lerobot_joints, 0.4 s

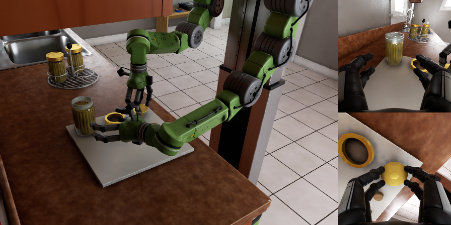R joints -11 -45 84 65 132 132 -63, 396 -137 951, -1 0 -100, -91 -42 0, 42, tips 18 -29 146, 18 29 146, -18 29 146, -18 -31 146. L joints -1 4 36 44 106 -90 24, 584 -50 996, 22 -95 -21, -97 -22 0, 94, tips 18 55 146, 18 -55 147, -18 -55 147, -18 55 147. Torso joints 803. Base. Camera 985 682 1555, -57 -63 -53, -76 65 4
{"right_j1.pos": -10.7, "right_j2.pos": -44.6, "right_j3.pos": 83.8, "right_j4.pos": 65.2, "right_j5.pos": 131.9, "right_j6.pos": 132.0, "right_j7.pos": -62.5, "right_grip.pos": 33, "right_thumb_x.pos": 18.3, "right_thumb_y.pos": -28.5, "right_thumb_z.pos": 146.1, "right_index_x.pos": 18.4, "right_index_y.pos": 29.2, "right_index_z.pos": 146.2, "right_middle_x.pos": -18.4, "right_middle_y.pos": 29.3, "right_middle_z.pos": 146.0, "right_ring_x.pos": -18.4, "right_ring_y.pos": -31.3, "right_ring_z.pos": 146.5, "left_j1.pos": -1.0, "left_j2.pos": 4.1, "left_j3.pos": 35.8, "left_j4.pos": 44.4, "left_j5.pos": 105.5, "left_j6.pos": -89.7, "left_j7.pos": 23.6, "left_grip.pos": 74, "left_thumb_x.pos": 18.5, "left_thumb_y.pos": 54.6, "left_thumb_z.pos": 146.4, "left_index_x.pos": 18.4, "left_index_y.pos": -55.3, "left_index_z.pos": 146.9, "left_middle_x.pos": -18.4, "left_middle_y.pos": -55.3, "left_middle_z.pos": 146.6, "left_ring_x.pos": -18.4, "left_ring_y.pos": 55.1, "left_ring_z.pos": 146.5, "t1.pos": 803.0, "forward.pos": 0.0, "left.pos": 0.0, "turn_left.pos": 0.0}

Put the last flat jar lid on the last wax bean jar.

{"right_j1.pos": -7.4, "right_j2.pos": -35.0, "right_j3.pos": 94.1, "right_j4.pos": 47.9, "right_j5.pos": 128.3, "right_j6.pos": 137.1, "right_j7.pos": -93.3, "right_grip.pos": 21, "right_thumb_x.pos": 18.3, "right_thumb_y.pos": -21.5, "right_thumb_z.pos": 144.2, "right_index_x.pos": 18.4, "right_index_y.pos": 17.1, "right_index_z.pos": 143.3, "right_middle_x.pos": -18.4, "right_middle_y.pos": 16.3, "right_middle_z.pos": 143.1, "right_ring_x.pos": -18.4, "right_ring_y.pos": -16.2, "right_ring_z.pos": 142.7, "left_j1.pos": -1.0, "left_j2.pos": 4.2, "left_j3.pos": 35.8, "left_j4.pos": 44.4, "left_j5.pos": 105.5, "left_j6.pos": -89.7, "left_j7.pos": 23.6, "left_grip.pos": 75, "left_thumb_x.pos": 18.5, "left_thumb_y.pos": 54.8, "left_thumb_z.pos": 147.1, "left_index_x.pos": 18.4, "left_index_y.pos": -55.4, "left_index_z.pos": 146.5, "left_middle_x.pos": -18.4, "left_middle_y.pos": -55.0, "left_middle_z.pos": 146.7, "left_ring_x.pos": -18.4, "left_ring_y.pos": 55.1, "left_ring_z.pos": 147.1, "t1.pos": 803.0, "forward.pos": 0.0, "left.pos": -0.1, "turn_left.pos": 0.0}
